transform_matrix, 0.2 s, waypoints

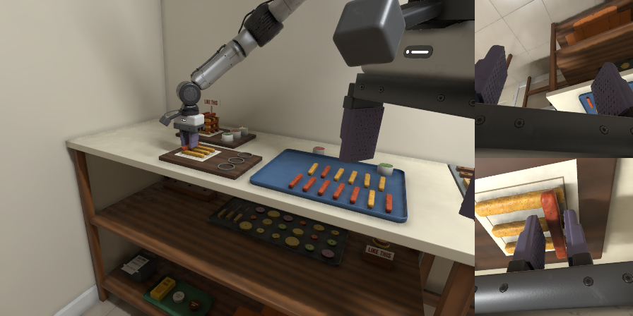R 415 -552 50, 0 0 -100, 58 -81 0, 24. L 461 230 265, 0 0 -100, 0 -100 0, 94. Base. Camera 680 353 346, -42 -84 -35, -90 44 4
right matrix: 0.813 0.582 0.000 0.415 0.582 -0.813 0.002 -0.552 0.001 -0.001 -1.000 0.050; gripper: 0.024
left matrix: 1.000 0.000 0.000 0.461 0.000 -1.000 0.001 0.230 0.000 -0.001 -1.000 0.265; gripper: 0.094
base: 0.000 0.000 0.000

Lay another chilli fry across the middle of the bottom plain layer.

right matrix: 0.813 0.582 0.000 0.403 0.582 -0.813 0.000 -0.536 0.000 0.000 -1.000 0.071
left matrix: 1.000 0.000 0.000 0.461 0.000 -1.000 0.000 0.229 0.000 0.000 -1.000 0.265
